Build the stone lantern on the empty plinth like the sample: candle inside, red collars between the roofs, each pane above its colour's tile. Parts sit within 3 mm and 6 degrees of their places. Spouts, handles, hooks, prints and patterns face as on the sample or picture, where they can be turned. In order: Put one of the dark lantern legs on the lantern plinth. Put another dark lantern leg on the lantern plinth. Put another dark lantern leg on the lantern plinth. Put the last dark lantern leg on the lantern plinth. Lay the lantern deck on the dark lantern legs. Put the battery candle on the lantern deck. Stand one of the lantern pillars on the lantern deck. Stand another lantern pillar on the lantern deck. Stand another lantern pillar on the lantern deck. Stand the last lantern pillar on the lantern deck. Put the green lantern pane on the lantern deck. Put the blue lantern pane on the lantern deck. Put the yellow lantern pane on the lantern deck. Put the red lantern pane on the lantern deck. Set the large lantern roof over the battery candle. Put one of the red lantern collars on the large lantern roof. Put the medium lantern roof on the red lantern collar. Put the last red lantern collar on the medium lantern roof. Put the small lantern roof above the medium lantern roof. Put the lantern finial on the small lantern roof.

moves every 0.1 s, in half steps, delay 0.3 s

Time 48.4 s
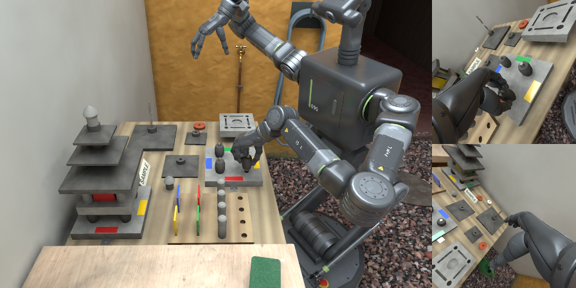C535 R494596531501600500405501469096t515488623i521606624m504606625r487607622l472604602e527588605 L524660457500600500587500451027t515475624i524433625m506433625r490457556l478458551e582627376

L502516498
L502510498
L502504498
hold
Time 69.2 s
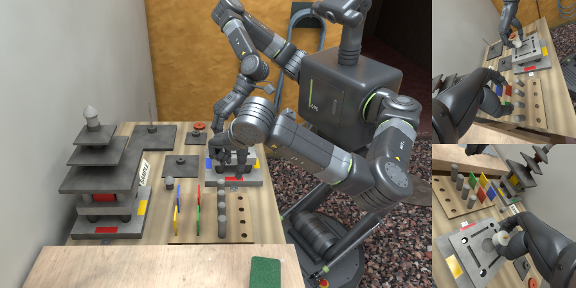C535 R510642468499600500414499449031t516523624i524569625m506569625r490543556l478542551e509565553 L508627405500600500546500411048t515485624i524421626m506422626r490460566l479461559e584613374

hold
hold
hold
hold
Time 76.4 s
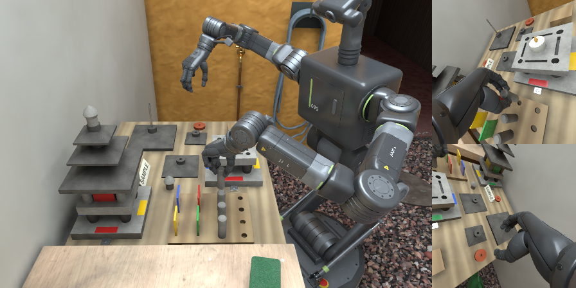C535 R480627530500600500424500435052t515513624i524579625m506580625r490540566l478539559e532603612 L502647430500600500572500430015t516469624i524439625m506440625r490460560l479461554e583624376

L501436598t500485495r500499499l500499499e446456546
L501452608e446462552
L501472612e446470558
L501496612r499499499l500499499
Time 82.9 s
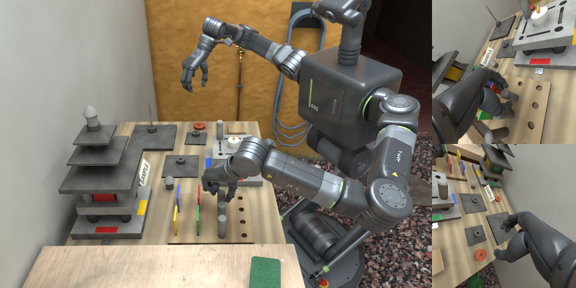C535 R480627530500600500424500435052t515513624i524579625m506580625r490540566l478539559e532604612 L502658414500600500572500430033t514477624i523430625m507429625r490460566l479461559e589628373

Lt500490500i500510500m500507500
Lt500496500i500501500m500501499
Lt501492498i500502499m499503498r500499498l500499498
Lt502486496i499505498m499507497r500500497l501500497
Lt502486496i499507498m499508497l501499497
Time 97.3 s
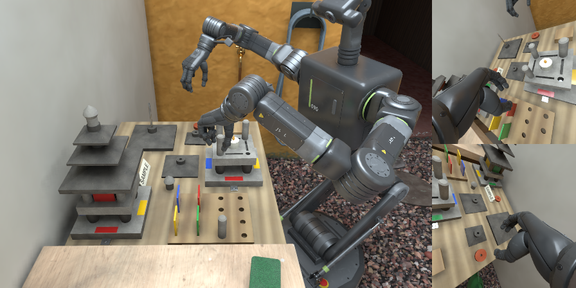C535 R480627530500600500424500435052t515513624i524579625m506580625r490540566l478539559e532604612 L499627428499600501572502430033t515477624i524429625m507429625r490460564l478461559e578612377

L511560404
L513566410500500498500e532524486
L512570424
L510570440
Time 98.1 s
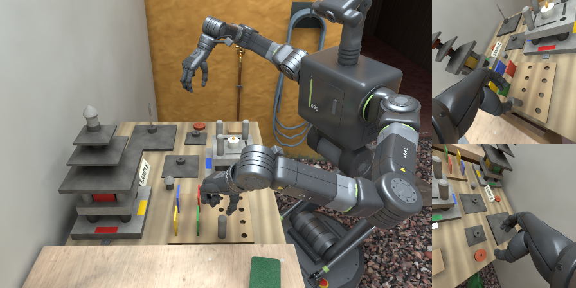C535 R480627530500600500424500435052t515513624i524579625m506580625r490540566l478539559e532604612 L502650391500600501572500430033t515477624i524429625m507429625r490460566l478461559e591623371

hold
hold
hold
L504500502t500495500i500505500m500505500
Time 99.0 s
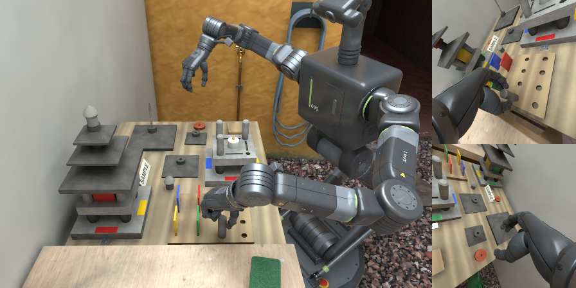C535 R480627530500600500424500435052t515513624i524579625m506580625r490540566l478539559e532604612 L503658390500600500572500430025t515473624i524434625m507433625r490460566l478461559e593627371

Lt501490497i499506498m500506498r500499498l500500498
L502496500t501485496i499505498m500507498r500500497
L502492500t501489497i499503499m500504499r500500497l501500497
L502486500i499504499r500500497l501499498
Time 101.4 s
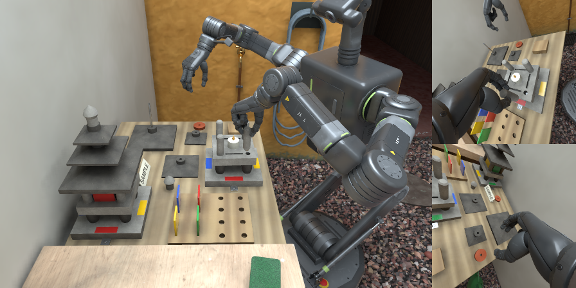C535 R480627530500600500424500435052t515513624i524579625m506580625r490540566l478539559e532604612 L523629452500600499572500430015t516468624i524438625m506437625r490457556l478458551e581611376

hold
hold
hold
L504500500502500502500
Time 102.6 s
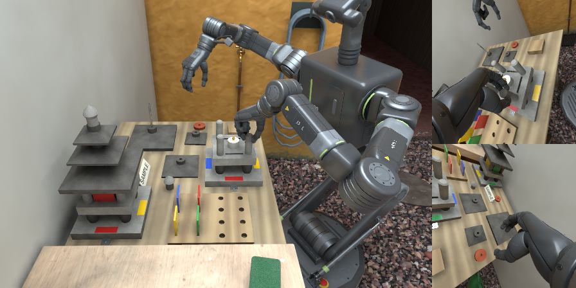C535 R480627530500600500424500435052t515513624i524579625m506580625r490540566l478539559e532603612 L525638457499600501572501430015t516468624i524438625m506437625r490457556l478458551e581616376

hold
hold
hold
hold
L502500498
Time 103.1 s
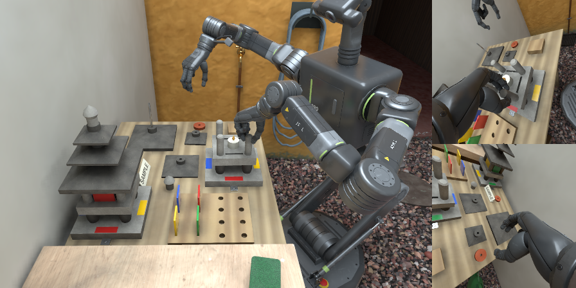C535 R480627530500600500424500435052t515513624i524579625m506580625r490540566l478539559e532603612 L525639457498600501572502430015t516468624i524438625m506437625r490457556l478458551e581617376

Lt500486496
hold
hold
hold
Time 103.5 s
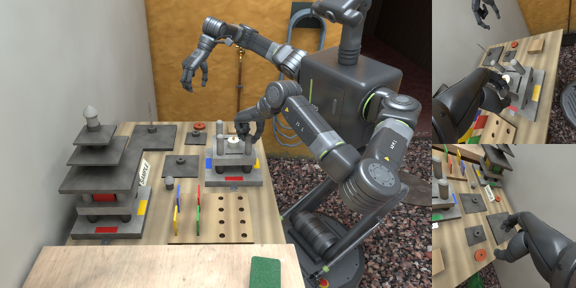C535 R480627530500600500424500435052t515513624i524579625m506580625r490540566l478539559e532603612 L525639457498600501572502430015t516468624i524438625m506437625r490457556l478458551e581617376

hold
hold
hold
hold
hold
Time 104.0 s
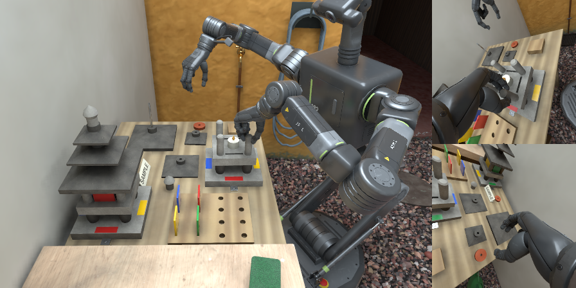C535 R480627530500600500424500435052t515513624i524579625m506580625r490540566l478539559e532603612 L525639457499600501572502430015t515468624i524438625m506437625r490457556l478458551e581617376

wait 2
Lt500493498i499504499m500503499
L502498500t501500500i500501500m500501500
Lt500501500i500499500m500499500
Lt500501500i500498500m500498500
L502494498t500502500i500497500m500497500
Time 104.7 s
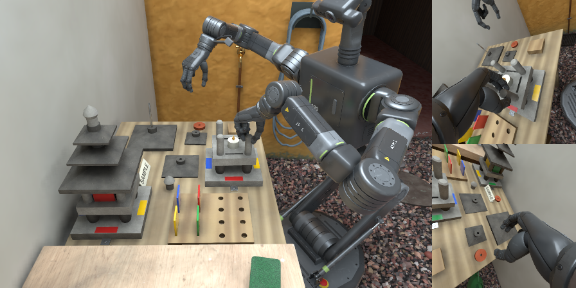C535 R480627530500600500424500435052t515513624i524579625m506580625r490540566l478539559e532603612 L525639457499600501572502430016t515468624i524437625m506437625r490457556l478458551e581617376

L502486498t500502500i500497500m500497500
L498468494500496502500t500506500i500494500m500494500r500501504l500501503
L494456488500490502500t500506500
L478452468500484500500r500502507l501502506
L460460448500478500500l500501503
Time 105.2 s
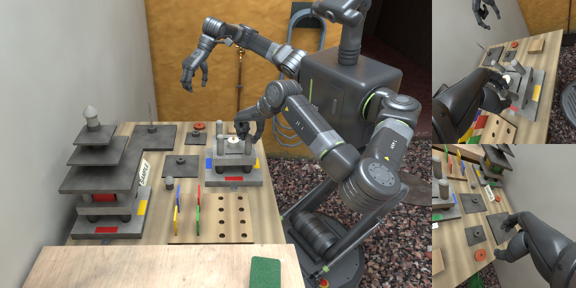C535 R480627530500600500424500435052t515513624i524579625m506580625r490540566l478539559e532603612 L525638457499600501572501430022t515471624i524434625m506434625r490457556l478458551e581616376

L444474426502474500500r500500504l500500503
L439490414502470502500r500500502l500500502e518492488
L437504408500470502500r500500502
L437514408500470502500
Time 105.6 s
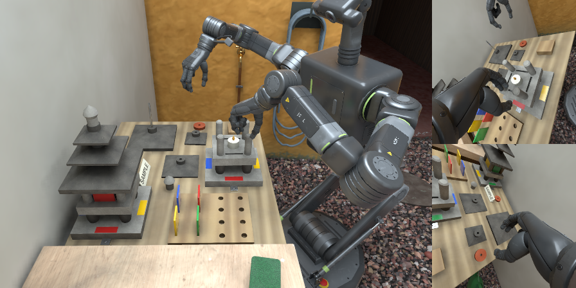C535 R480627530500600500424500435052t515513624i524579625m506580625r490540566l478539559e532603612 L520630451498600500578502438032t515476624i524429625m506429625r490459562l478460556e581612376

L439526408500470502500r500500502l501500501
L443532408500468502500
L447540410500468502500
L451546412500470502500l500501501
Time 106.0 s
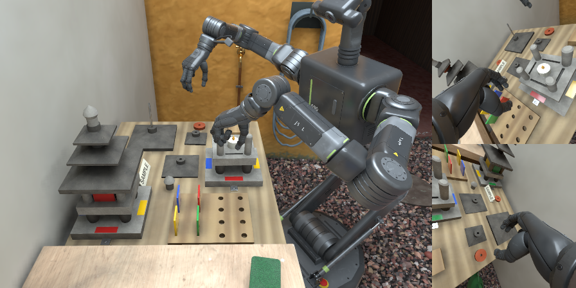C535 R480627530500600500424500435052t515513624i524579625m506580625r490540566l478539559e532604612 L507630433498600501589503455033t515477624i524429625m506429625r490459565l478460558e584612374

L455554414500470502500
L458560418500470502500e504520500
L464568426500470502500e504522500
L472572436498472502500
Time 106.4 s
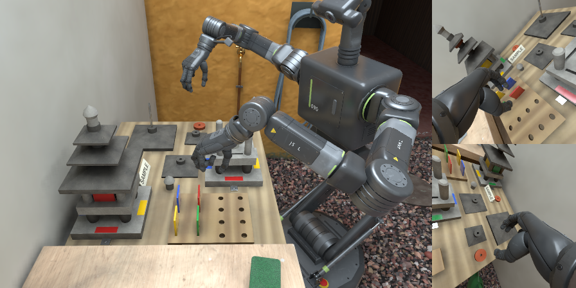C535 R480627530500600500424500435052t515513624i524579625m506580625r490540566l478539559e532604612 L495638415497600501597503475033t515477624i524429625m506429625r490459566l479460559e585616373

L486568460498480502500
L494554482500488502500
L502536496
L502520498
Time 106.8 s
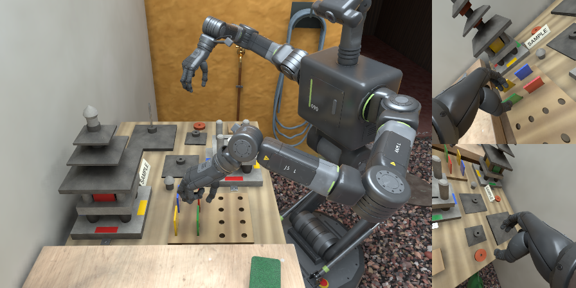C535 R480627530500600500424500435052t515513624i524579625m506580625r490540566l478539559e532604612 L487652400497600500600503496033t515477624i524429625m506429625r490459566l478461560e586620373

hold
hold
hold
hold
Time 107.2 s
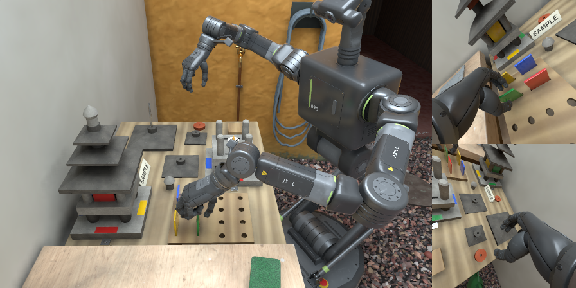C535 R480627530500600500424500435052t515513624i524579625m506580625r490540566l478539559e532604612 L486660398496600500600504501033t515477624i524429625m506429625r490459566l478461560e587625373

hold
hold
L502496500
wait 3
L504500500t500496500i500505500m501505500
hold
L502502498i500505500
L502500498t500497500i500505500m500505500
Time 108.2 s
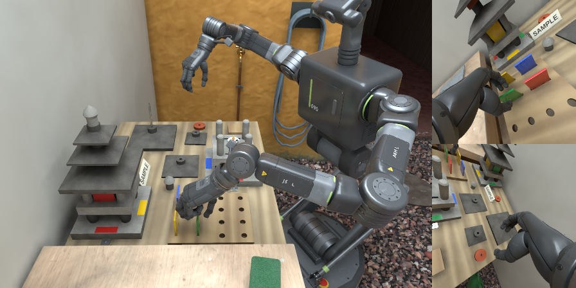C535 R480627530500600500424500435052t515513624i524579625m506580625r490540566l478539559e532604612 L486660398496600500600504501032t515477624i524429625m506429625r490459566l478461560e586625373

Lt500497500i500505500m500505500
Lt500497500i500505500m500505500
Lt500497500i500505500m500505500
Lt500497500i500505500m500505500
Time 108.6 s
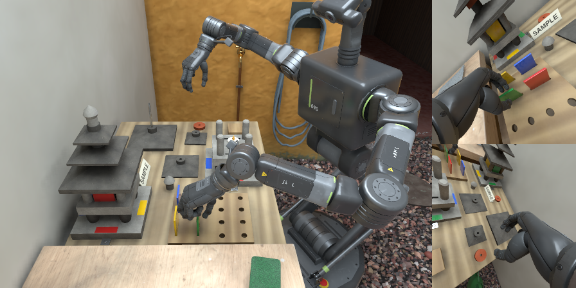C535 R480627530500600500424500435052t515513624i524579625m506580625r490540566l478539559e532604612 L486661398496600500600504501022t515472624i524436625m507435625r490459566l478461560e587625373

Lt500497500i500505500m500505500
Lt500496500i500506500m500505500
Lt500496500i500506500m500505500
Lt499496500i500505500m500505500
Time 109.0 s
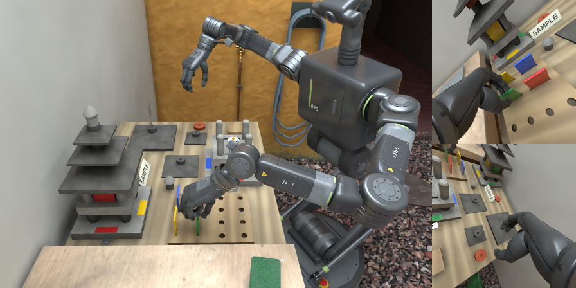C535 R480627530500600500424500435052t515513624i524579625m506580625r490540566l478539559e532604612 L486661398496600500600504501012t515469624i524442626m507442625r490459566l478461560e587625373

Lt499496500m500504500
Lt500496499i499503499m499501499
Lt501490497i498505498m499503498r500500497l501500498
Lt502485494i497508496m499506496
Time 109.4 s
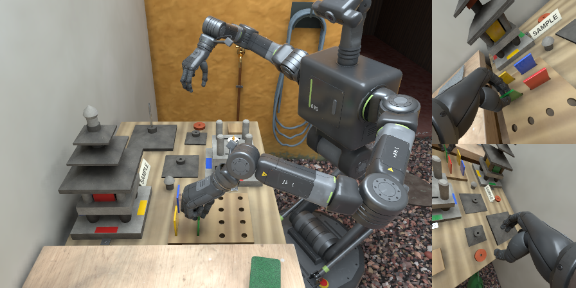C535 R480627530500600500424500435052t515513624i524579625m506580625r490540566l478539559e532604612 L486661398496600500600504501004t515466625i525447626m507447626r490459566l478461560e587625373

L502494498r500500497l501499497
L502486500t502485494i498510496m499508496r500500497l501499497
L502468500500502502500t502485495r500500497
L504450502500506502500r500500497l500500498
L506424504500516500500i497509497m500507497r500500497l500500498
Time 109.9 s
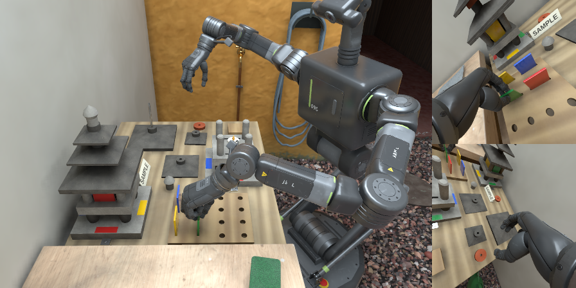C535 R480627530500600500424500435052t515513624i524579625m506580625r490540566l478539559e532604612 L486661397496600500600504501001t515464624i523448625m506447625r490459564l479461557e587625373

L506402512500526498500
L508388526500534500500r500499497l500499498e482446506
L514388540500540500500
L518394550500540500500
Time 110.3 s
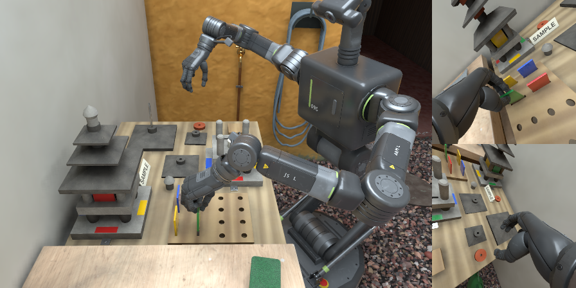C535 R480627530500600500424500435052t515513624i524579625m506580625r490540566l478539559e532604612 L486652398495600500600505496001t515465624i525449625m505448625r490459560l479460554e586621373

L520398558500540500500r500499498l500499498
L524404566500540500500
L526408572500540500500
L528414578500540500500
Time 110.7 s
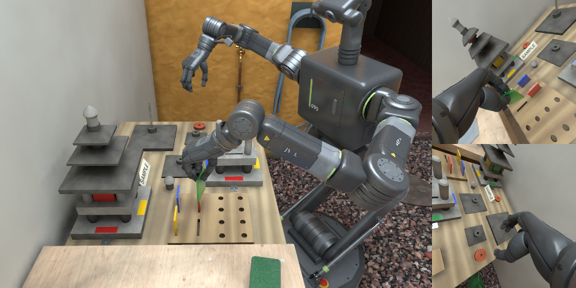C535 R480627530500600500424500435052t515513624i524579625m506580625r490540566l478539559e532603612 L488630405496600501596504471001t515464624i524449626m506448625r490459558l478459552e582611375

L528420584500540500500
L529430588502540500500e470460532
L531436594502540500500
L535446596500540500500
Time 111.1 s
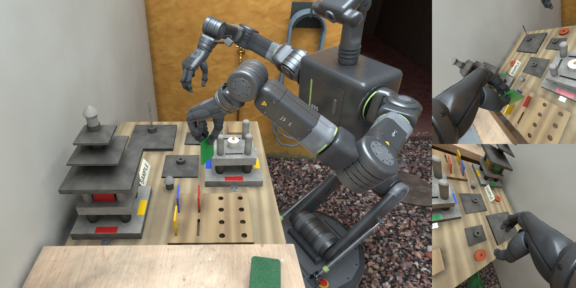C535 R480627530500600500424500435052t515513624i524579625m506580625r490540566l478539559e532603612 L493612420496600502584504445001t515464624i524449626m506448625r490458556l478458551e576603380

L535454602500540500500
L537468608500540500500
L537486608502540498500
L539508608502542500500
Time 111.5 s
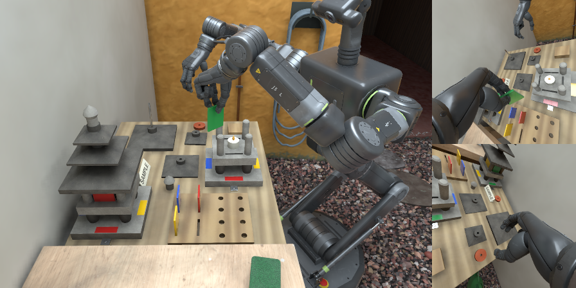C535 R480627530500600500424500435052t515513624i524579625m506580625r490540566l478539559e532604612 L499599439497600503565505424001t515464624i524449626m506448625r490458556l478458551e570596387

L537528602500540500500
L535554592500540500500e470532534
L532574576500540500500e474544528
L524596556502540500500e478564520
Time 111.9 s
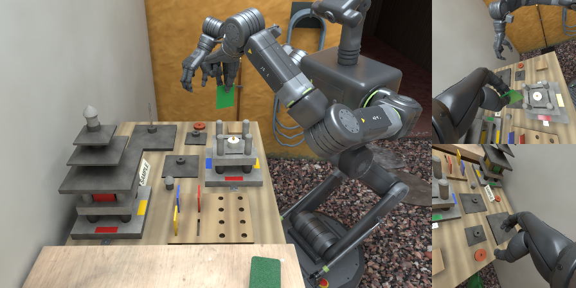C535 R480627530500600500424500435052t515513624i524579625m506580625r490540566l478539559e532604612 L506596461498600504541505409001t515464624i524449626m506448625r490458556l478458551e562594396

L516604536502536500500e484572514
L510610516502524500500
L506602504500512500500
L504584498
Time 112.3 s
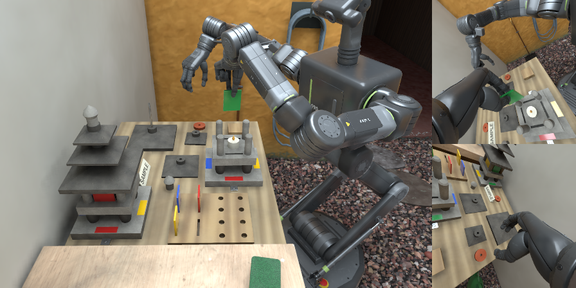C535 R480627530500600500424500435052t515513624i524579625m506580625r490540566l478539559e532603612 L512610477499600504514504401001t515464624i524449626m506448625r490458556l478458551e557603402

L504560498
L502534500
L502518500
hold
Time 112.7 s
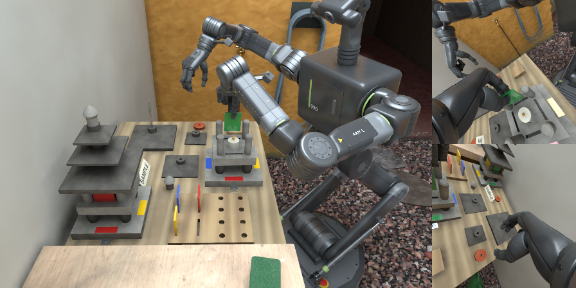C535 R480627530500600500424500435052t515513624i524579625m506580625r490540566l478539559e532604612 L513631479500600504502504400001t515464624i524449626m506448625r490458556l478458551e557617401

L502500498
hold
hold
hold
